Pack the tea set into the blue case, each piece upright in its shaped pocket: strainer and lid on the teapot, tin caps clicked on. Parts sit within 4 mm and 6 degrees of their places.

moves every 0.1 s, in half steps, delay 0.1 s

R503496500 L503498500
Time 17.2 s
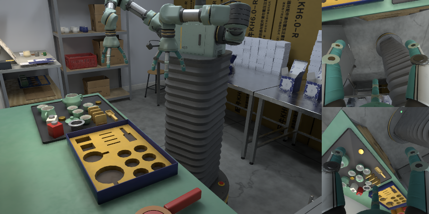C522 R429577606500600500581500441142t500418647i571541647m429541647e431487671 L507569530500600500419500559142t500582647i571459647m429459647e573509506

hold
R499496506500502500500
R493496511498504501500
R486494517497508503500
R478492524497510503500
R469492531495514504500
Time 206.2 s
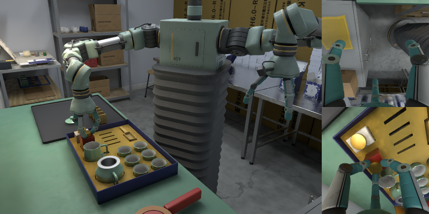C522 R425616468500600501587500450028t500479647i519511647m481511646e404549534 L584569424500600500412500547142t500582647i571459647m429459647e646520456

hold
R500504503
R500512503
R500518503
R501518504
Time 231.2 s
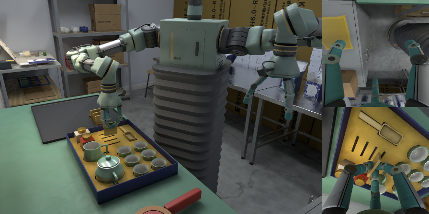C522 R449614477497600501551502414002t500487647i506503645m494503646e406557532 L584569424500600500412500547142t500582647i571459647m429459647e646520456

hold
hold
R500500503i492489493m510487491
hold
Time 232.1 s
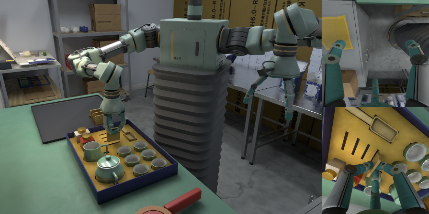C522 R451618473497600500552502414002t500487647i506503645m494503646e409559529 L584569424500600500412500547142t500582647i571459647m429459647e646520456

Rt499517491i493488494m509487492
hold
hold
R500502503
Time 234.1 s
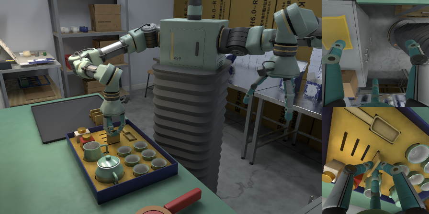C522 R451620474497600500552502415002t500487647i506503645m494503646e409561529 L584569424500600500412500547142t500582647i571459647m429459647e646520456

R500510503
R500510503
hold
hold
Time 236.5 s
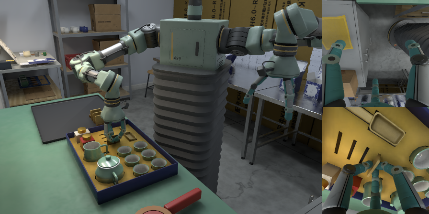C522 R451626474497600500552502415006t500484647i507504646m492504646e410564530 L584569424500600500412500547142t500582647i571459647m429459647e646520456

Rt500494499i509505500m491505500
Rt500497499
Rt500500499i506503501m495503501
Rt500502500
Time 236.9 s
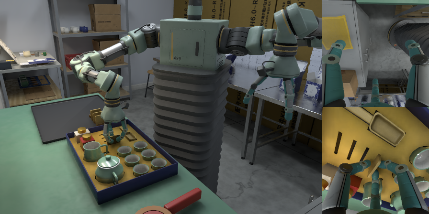C522 R451626474497600500552502415020t500479646i515508645m485508646e410564530 L584569424500600500412500547142t500582647i571459647m429459647e646520456

R500494503
R498472504
R496450508
R483432533
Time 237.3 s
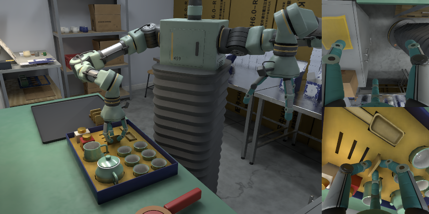C522 R451624474497600500552502415021t500481646i516509646m484509647e410564530 L584569424500600500412500547142t500582647i571459647m429459647e646520456

R468430565500500497500
R453444596
R444462614
R440480622
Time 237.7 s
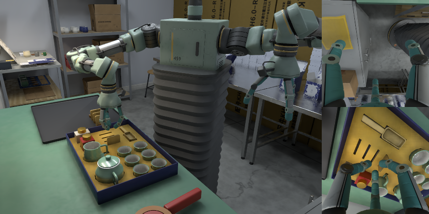C522 R446614484498600500552501415021t500481646i516509646m484509647e404558537 L584569424500600500412500547142t500582647i571459647m429459647e646520456

R440492622
R440496622499500498500
R440500622
R439500624500502497500
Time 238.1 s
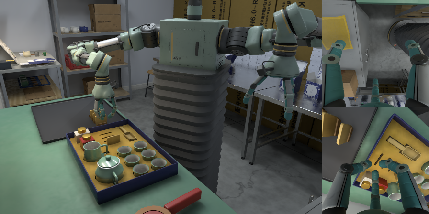C522 R436613503499600500552500415021t500481646i516509646m484509647e398554559 L584569424500600500412500547142t500582647i571459647m429459647e646520456

R440500625
R440502625
R442504624
R442506618
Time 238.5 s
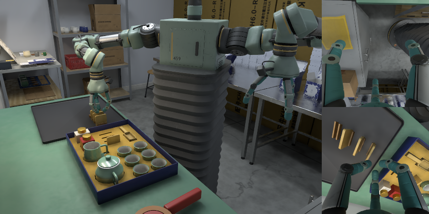C522 R426613523500600500552500414021t500481646i516509646m484509647e397548585 L584569424500600500412500547142t500582647i571459647m429459647e646520456

R446510610
R459514589
R472518563
R484514537
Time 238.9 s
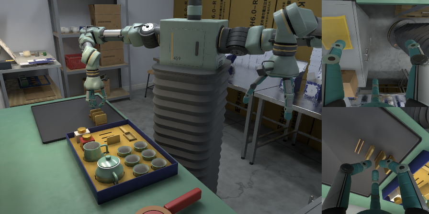C522 R417616540500600500552500414021t500481646i516509646m484509647e402539605 L584568424500600500412500547142t500582647i571459647m429459647e646520456

hold
hold
hold
hold
hold
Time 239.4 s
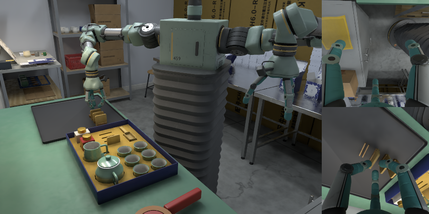C522 R416617543500600500552500414021t500481646i516509646m484509647e403536609 L584569424500600500412500547142t500582647i571459647m429459647e646520456

hold
R503498500
hold
hold
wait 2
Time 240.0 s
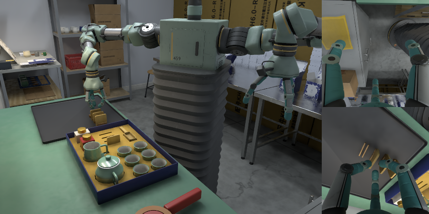C522 R416617543500600500552500414021t500481646i516509646m484509647e403536609 L584569424500600500412500547142t500582647i571459647m429459647e646520456

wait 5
R501506502t500498500i502501500m498502499
R501518502
R501530502m498501500
R501536502i501501500
R501536502
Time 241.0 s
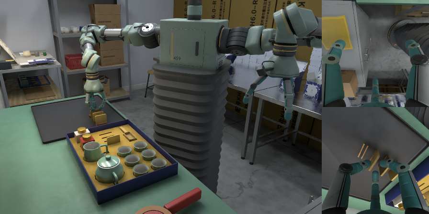C522 R416621543500600500551500414025t500479646i518510646m482510646e403537608 L584569424500600500412500547142t500582647i571459647m429459647e646520456

R501530502
R501518502
hold
hold
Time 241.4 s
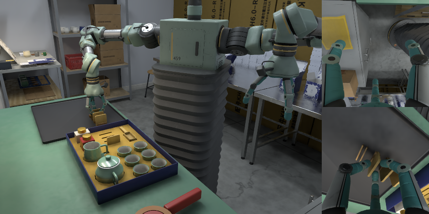C522 R416625543500600500551500414026t500479646i518511647m482510647e402539607 L584569424500600500412500547142t500582647i571459647m429459647e646520456

hold
Rt500504500i497498500m504498500
Rt500505500i496498500m505498500
Ri496498500m505497500
Rt500505500i496498500m505497500
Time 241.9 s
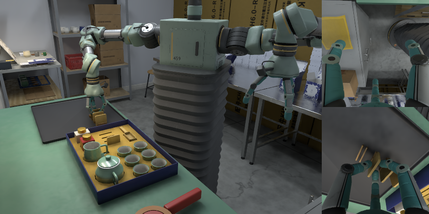C522 R416626543500600500551500414019t500483646i516509647m485509647e402539607 L584569424500600500412500547142t500582647i571459647m429459647e646520456

Rt500505500i496498500m505497500
Rt500505500i496497500m505497500
Rt500503500i496497500m505497499
Rt500499500i495497500m500499499
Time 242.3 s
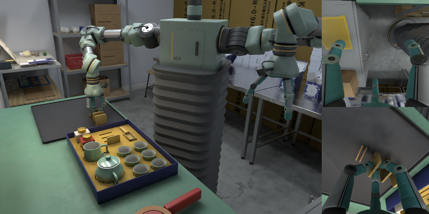C522 R416626543500600500552500414010t500487647i512507647m489507648e402539607 L584569424500600500412500547142t500582647i571459647m429459647e646520456

Ri495497499
Ri494496499
Ri495496499
Rt500503499i499499499m501499500
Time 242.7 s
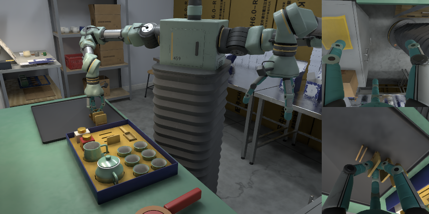C522 R416626543500600500551500414008t500485647i508505647m489506646e402539607 L584569424500600500412500547142t500582647i571459647m429459647e646520456

Rt500509496i494496495m508496496
Rt500514494i488492491m514492492
Rt500515492i484489488m516490489
R501490502
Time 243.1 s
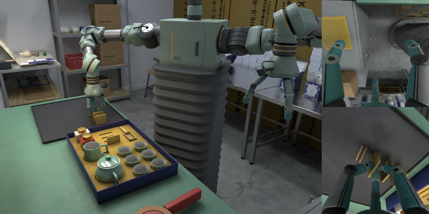C522 R416626543500600500551500414003t500488647i505505646m493505645e402539607 L584569424500600500412500547142t500582647i571459647m429459647e646520456

R501480502t500514492m513491491
R501464502i486489490
R501450502
R501432502
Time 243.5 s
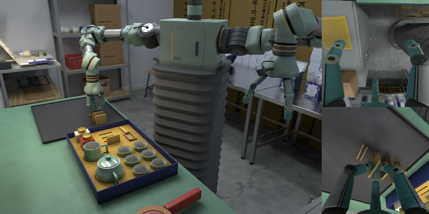C522 R416623543500600500552500414002t500488646i505505645m493505645e402539607 L584569424500600500412500547142t500582647i571459647m429459647e646520456

R501420502
R501426502i487488490m512490492
R501442502
R503464503
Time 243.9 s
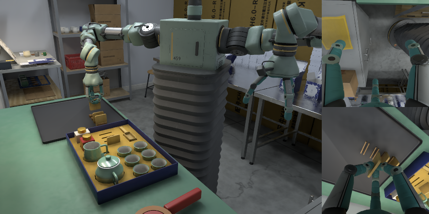C522 R416611543500600500551500414002t500488646i505504645m493505645e404535610 L584569424500600500412500547142t500582647i571459647m429459647e646520456

hold
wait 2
R501498502
hold
R507498489i488487490m511490491
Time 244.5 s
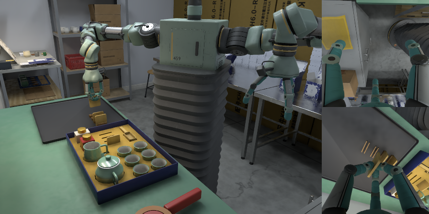C522 R416608543500600500551500414002t500488646i505504645m493504645e404534611 L584569424500600500412500547142t500582647i571459647m429459647e646520456

R519496466
R533496436
R547494409500500503500i485491489m514492490e460554390
R555494391e463562359
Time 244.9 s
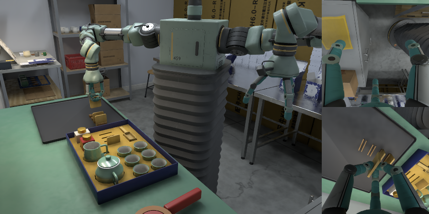C522 R418608539500600500551500414002t500487646i505504645m493504645e402537606 L584568424500600500412500547142t500582647i571459647m429459647e646520456

R559492383e470558342
R561492382501500502500e479550338
R562492381
R562492381
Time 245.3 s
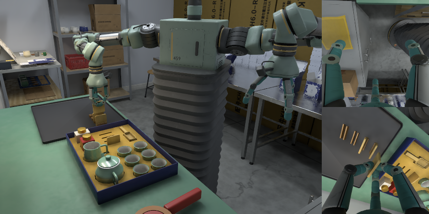C522 R427607520499600500551501414001t500487646i505504645m494504645e396547583 L584569424500600500412500547142t500582647i571459647m429459647e646520456

R562494381500498503500
R562498381
R562502381
R558516389
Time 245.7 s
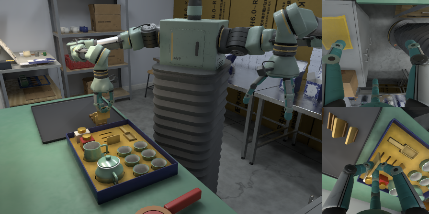C522 R437606500498600501552502415001t500487646i505504645m494504645e397552557 L584569424500600500412500547142t500582647i571459647m429459647e646520456

R550536401
R538548427
R522552458
R510544484
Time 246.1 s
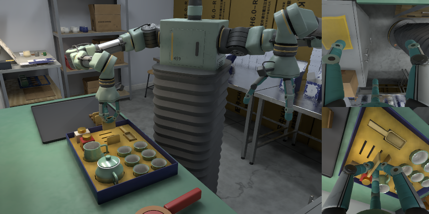C522 R446611483498600501552502415001t500487646i505504645m494504645e404556538 L584569424500600500412500547142t500582647i571459647m429459647e646520456

R503534500
R500522503
R500514503
R500508503
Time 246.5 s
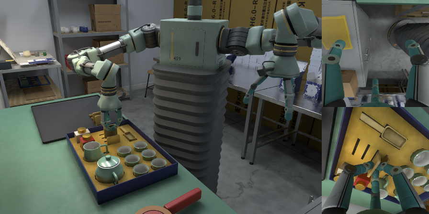C522 R447618481498600501552502415001t500487646i505504645m494504645e406561536 L584569424500600500412500547142t500582647i571459647m429459647e646520456

R500504503
R500502503
hold
hold
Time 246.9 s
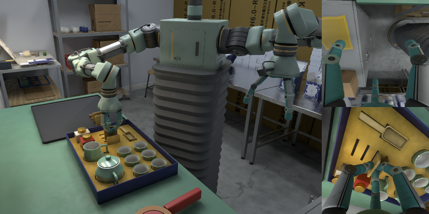C522 R447619481498600501552502415001t500487646i505504645m494504645e406562536 L584569424500600500412500547142t500582647i571459647m429459647e646520456

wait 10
R498498504
hold
hold
hold
hold
hold
hold
hold
R498502504
R498504504
R498508504500498500500
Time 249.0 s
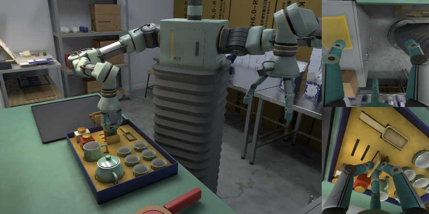C522 R447619481498600501552502415001t500487646i505504645m494504645e406562537 L584569424500600500412500547142t500582647i571459647m429459647e646520456

R498510504
R500510503
R500510503
hold
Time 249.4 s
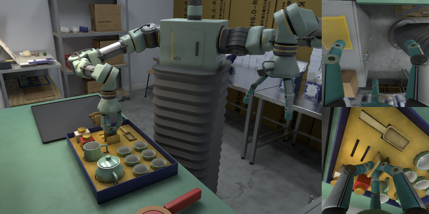C522 R447621481498600501553502415001t500487646i505504645m494504645e406563537 L584569424500600500412500547142t500582647i571459647m429459647e646520456

hold
hold
hold
R500506503
R500514503
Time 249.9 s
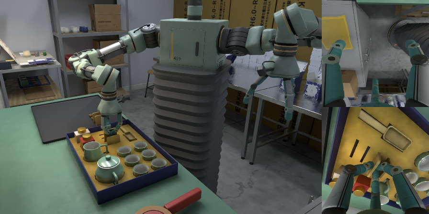C522 R447622481498600501553502415001t500487646i505504645m494504645e406563537 L584569424500600500412500547142t500582647i571459647m429459647e646520456

R500520503
R500520503
hold
R500506503
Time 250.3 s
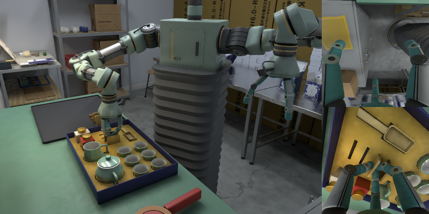C522 R447626481498600501553502415001t500487646i505504645m494504645e407565538 L584569424500600500412500547142t500582647i571459647m429459647e646520456

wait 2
Rt500507497i492495495m507496496
Rt500499500i499500500m501500500
Rt500498500i501501500m499501500
Rt500497500i502501500m498501500
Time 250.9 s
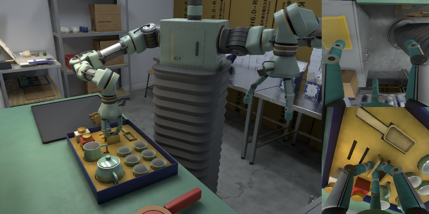C522 R447626481498600501553502415004t500486647i506505646m493505645e407565538 L584569424500600500412500547142t500582647i571459647m429459647e646520456

Rt500497499i503502499m497501499
Rt500495500i508504500m494503500
Ri508504501m494503501
Rt500499500i507503501m494503501
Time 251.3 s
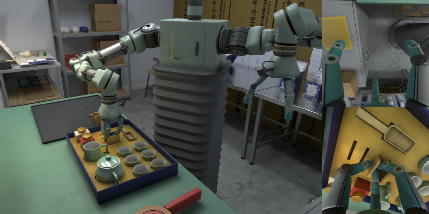C522 R447626481498600501553502415013t500481646i510507645m489507645e407566538 L584569424500600500412500547142t500582647i571459647m429459647e646520456

Ri504501501m496502501
Rt500501500
R498484504
R496458508i501500500
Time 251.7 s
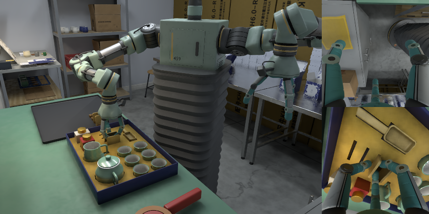C522 R447626481498600501553502415020t500481646i515509646m484509646e407566538 L584569424500600500412500547142t500582647i571459647m429459647e646520456

R488438526499500498500m499500501
R472432560
R457442593499502498500
R447460614
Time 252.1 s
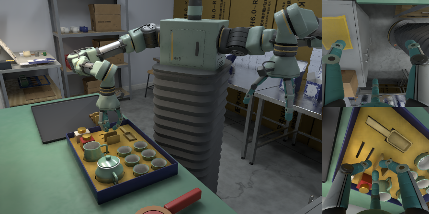C522 R444617486498600500553501415021t500481646i516509646m483510647e404561541 L584569424500600500412500547142t500582647i571459647m429459647e646520456

R441476627500502497500
R440488628500502497500
R441496630
R441500630
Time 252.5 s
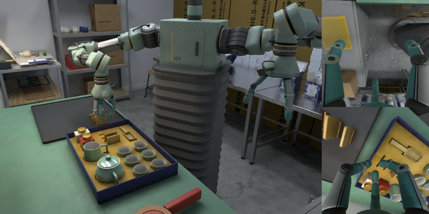C522 R435613506499600500552500415021t500481646i516509646m483510647e398556562 L584568424500600500412500547142t500582647i571459647m429459647e646520456

R441504627500502500500
R443506623
R452512608
R464516582
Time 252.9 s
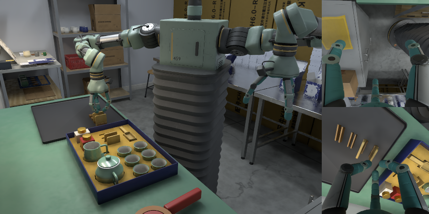C522 R425615526500600500551500414021t500481646i516509646m483509647e397549588 L584569424500600500412500547142t500582647i571459647m429459647e646520456

R478516552
hold
hold
hold
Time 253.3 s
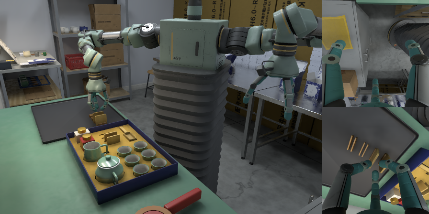C522 R421617534500600499551500414021t500481646i516509646m483509647e400543600 L584568424500600500412500547142t500582647i571459647m429459647e646520456

hold
R501498504
hold
hold
hold
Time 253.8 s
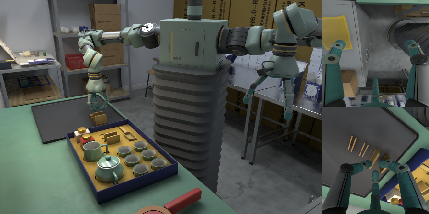C522 R421617535499600500551500414021t500481646i516509646m483509647e400543600 L584569424500600500412500547142t500582647i571459647m429459647e646520456

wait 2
R501508502t500498500i502501500m499501500
R500518503
R500530503t500498500
R498536501
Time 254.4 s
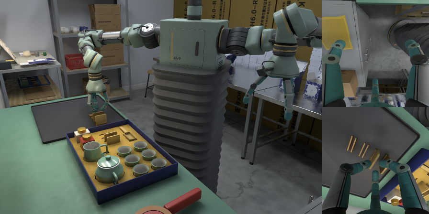C522 R421618535500600500551500414024t500480647i517510646m483510647e400543600 L584569424500600500412500547142t500582647i571459647m429459647e646520456

R501534502
R501530502
R501518502
hold
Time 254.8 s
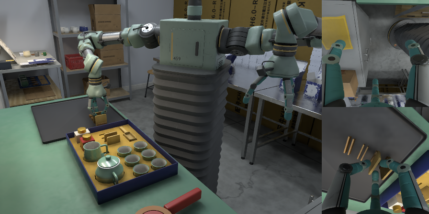C522 R421624535500600500551500414025t500479647i518510646m482510647e400546599 L584569424500600500412500547142t500582647i571459647m429459647e646520456

hold
hold
hold
Rt500505500i496498500m505497500
hold
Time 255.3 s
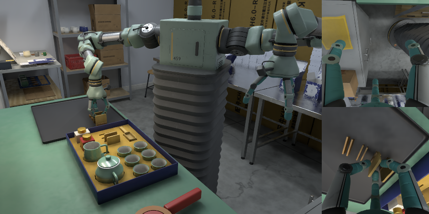C522 R421626535499600500551500414025t500479647i518510646m482510647e400546599 L584569424500600500412500547142t500582647i571459647m429459647e646520456

Rt500505500m505497500
Rt500505500i496498500m505497499
Rt500505500i496498500m505497499
Rt500505500i496498500m505497500
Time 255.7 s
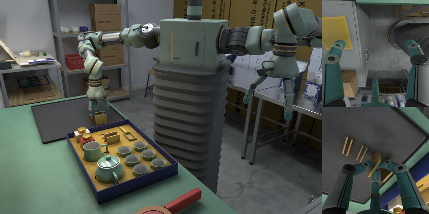C522 R421626535499600500551500414013t500486647i513508646m488507647e400546599 L584569424500600500412500547142t500582647i571459647m429459647e646520456

Rt500500499i496497500m500499500
Rt500499500i496497500m499500500
Ri495497500
Ri495497500
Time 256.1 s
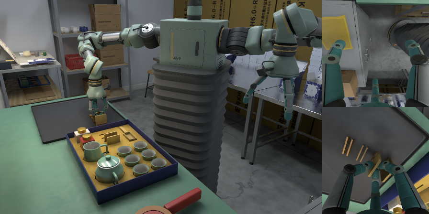C522 R421626535499600500551500414009t500486647i510506647m490506647e400546599 L584569424500600500412500547142t500582647i571459647m429459647e646520456

Rt500504498i497498498m504497498
Rt500510495i492494494m511493494
Rt500515492i486491489m517490489
Rt500515492i486490489
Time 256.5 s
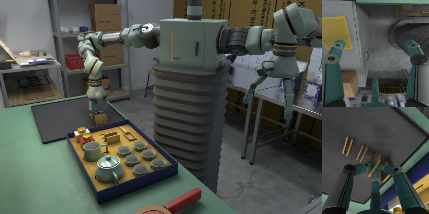C522 R421626535499600500551500414003t500487646i506505646m493505645e400546599 L584569424500600500412500547142t500582647i571459647m429459647e646520456

R501494502i487490490m513491492
R501486502m512491492
R501472502
R501458502i488489491
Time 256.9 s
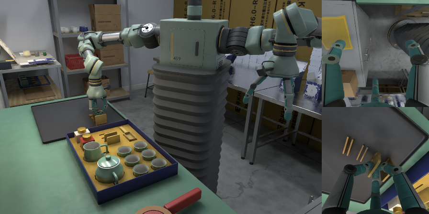C522 R421625535499600500551500414002t500488646i505504645m494504645e400546599 L584569424500600500412500547142t500582647i571459647m429459647e646520456

R501442502
R501424502
R501422502
R501432502
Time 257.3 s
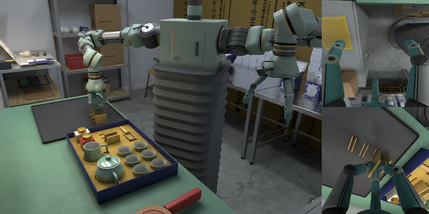C522 R421615534499600500551500414002t500488646i505504645m494504645e400543600 L584569424500600500412500547142t500582647i571459647m429459647e646520456

R501452502i488488491m511490492
hold
hold
hold
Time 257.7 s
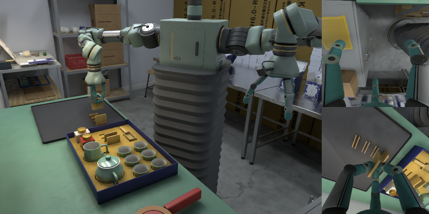C522 R421608534499600500551500414002t500487646i505504645m494504645e400540601 L584569424500600500412500547142t500582647i571459647m429459647e646520456

hold
R512496477
R525494448501500502500i489487490m510490492e481530424
R542494413e476546377
R551492390503500503500
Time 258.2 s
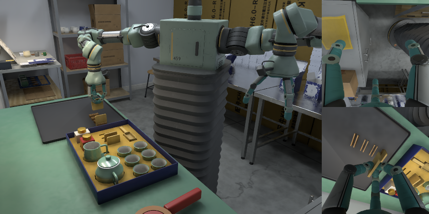C522 R422608533499600500551500414002t500487646i505504645m494504645e399542597 L584568424500600500412500547142t500582647i571459647m429459647e646520456

R558492376503500503500
R562492371503500503500
R562496371
R561504374501500504500
